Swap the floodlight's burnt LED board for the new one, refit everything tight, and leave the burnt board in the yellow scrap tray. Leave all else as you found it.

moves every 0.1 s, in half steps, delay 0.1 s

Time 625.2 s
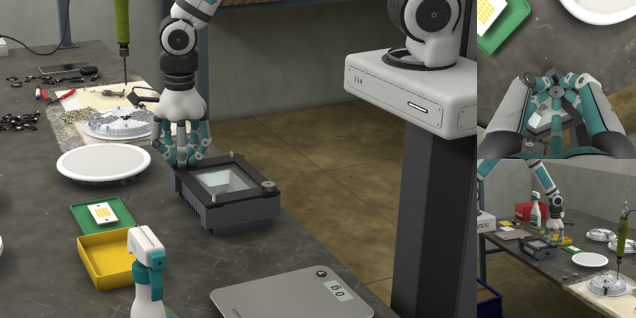C523 R473655618500600500592500540026t500479646i520494647m513517647r488517647l480493647e536512624

R502500501500432500500t500501500i498500499m499499499r502498499l502501499
R502500501500410500500t500503497i493502496m496494496r504494495l506502496
R502500501500400500500t500506496i488503494m494491494r507491493l510504494
R500498500498396500500t500508495i487504493m493490493r508490493l511504493
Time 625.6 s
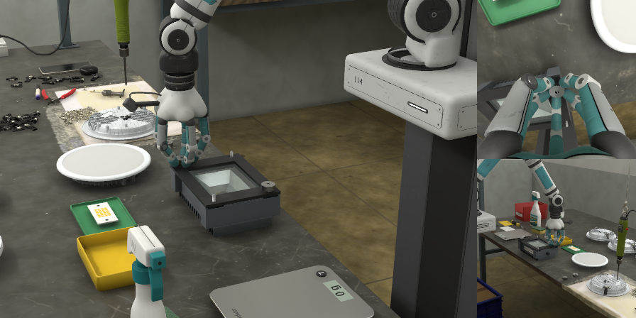C523 R474655618500600500562500578022t500480647i520494647m511516647r489514647l483494647e536512624

R500496500498396500500t500508496i487504493m493489493r508490493l512505493
R500496500500398500500
R502496500500398502500m494488493
R502496500499396502500r509490493
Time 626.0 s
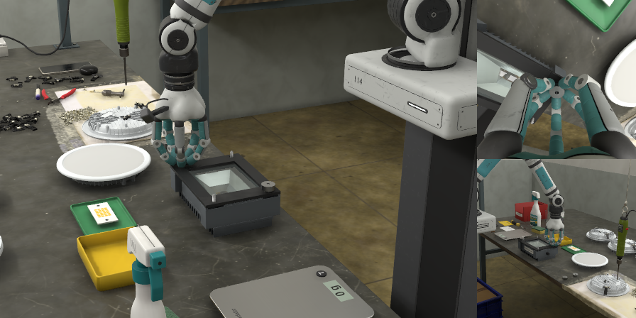C523 R473655618500600500489500599020t500482645i518495646m510515646r489514646l483494646e536512624

R502496500500396500500
R502496500500398500500
R502496500500398500500
R502496500500398500500
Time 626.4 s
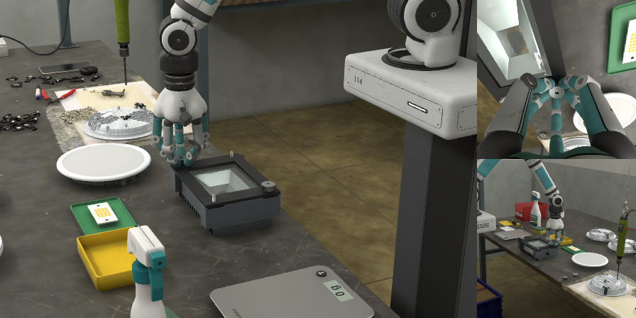C523 R473655618500600500422500563020t500482645i518495646m510515646r489514646l483494646e536512624

R501496498500398500500
R501496498500398500500
R504496499500396500500m495488493
R504496499500396500500
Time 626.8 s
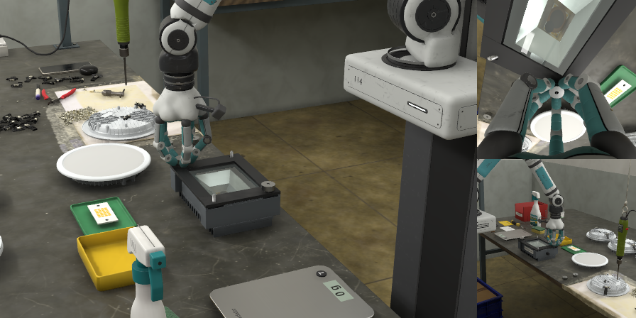C523 R473655618500600500400500490020t500482645i518494646m510515646r489514646l483494646e536512624

R504496499500398500500
R504496499500398500500
R504496499500398500500
R504496499500398500500
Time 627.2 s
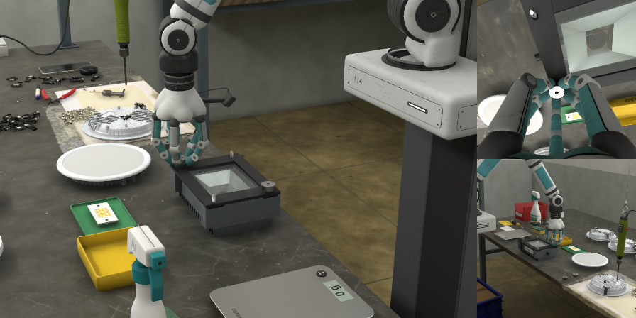C523 R473655618500600500436500423020t500481645i518494646m510515646r489514646l483494646e536512624

R504496499500396500500
R504496499500396500500
R504496501500398500500
R504496501500398500500
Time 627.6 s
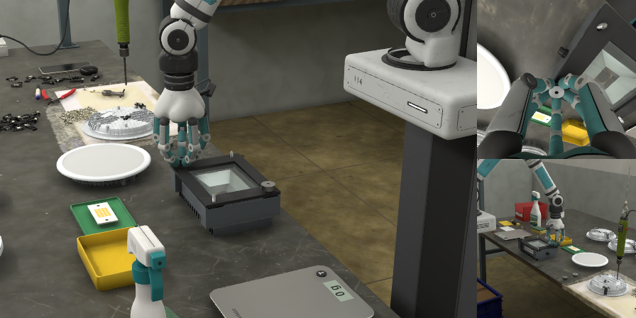C523 R473655618500600500509500400020t500481646i518494646m511515646r489514646l483494646e536512624

R504496501500398500500
R504496501500398500500
R504496501500398500500
R502498501500428500500
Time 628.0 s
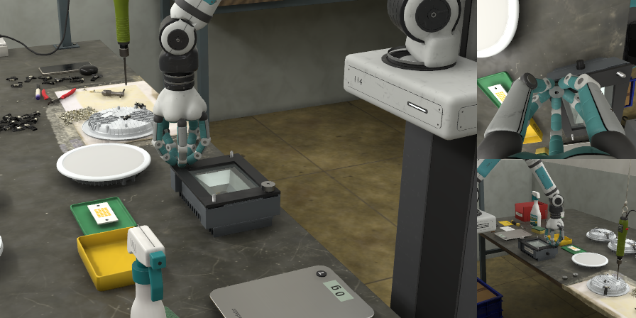C523 R473655618500600499576500435020t500481646i518494646m511515646r489514646l483494646e536512624

R502498501500470500500i488505493m496488493
Rt500505497i491505495m497490495r506493495l509504495
Rt500505498i492504496m498492496r505494496l508504496
R502496501500500500500t500504498i492504496l507503496
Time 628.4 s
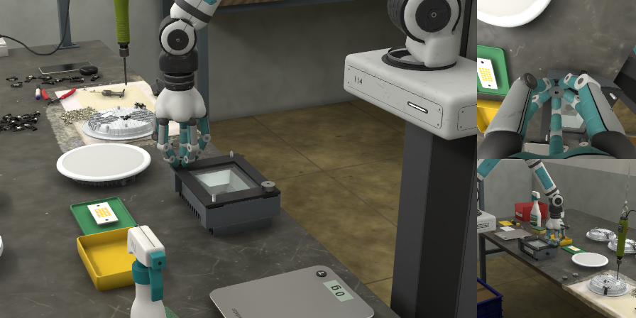C523 R473655618500600500593500463020t500481646i519494646m511514646r490514646l483494646e536512624

Rt500502499i496502498m499497498r502497498l503502498
R502498501500502500500t500501500i499500500m499500500r501500500l501500500
R502498501500510500500t500500499i500499500m500501500r500501500l500500499
R502498501500522500500t500499500i501500500m501500500l499500500
R502498501500550500500m501500499r500501499
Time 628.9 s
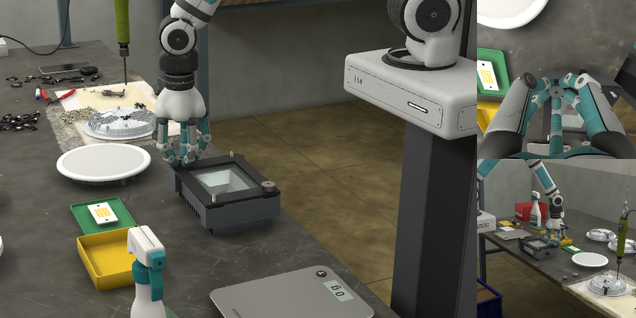C523 R473655618500600500591500458023t500480646i520493647m512516646r489515647l481494646e537512624

R502498501500582500500t500498500i502500500m501501500r499501500l499499500
R500498502500598500500t500497500i503499500m502503500r498502500l497499500
R500498500500602500500t500497499l497499499
R500498500500604500500t500499500l498499499
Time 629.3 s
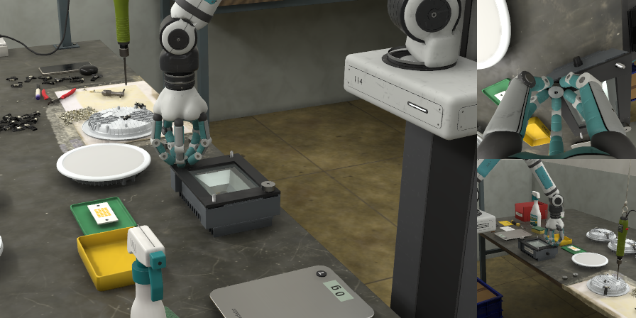C523 R473655618500600500550500413028t500477646i522493646m513517646r488517646l479493646e537512624

R502498501500604500500t500499500m501502500r498503500l498499500
R502498501500604500500t500499501i501500500m501502501
R500498500500606500500
R500500500500604500500l499500501
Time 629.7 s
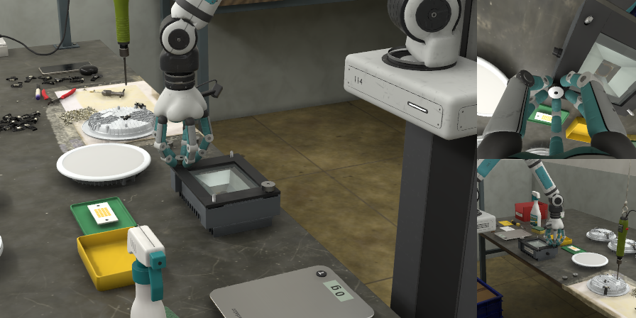C523 R473655618500600500474500404033t500475646i523493646m514519646r486519646l477492646e537512624

R502500501500604500500
R502498501498604500500
R502498501498604500500
R500498502500604498500
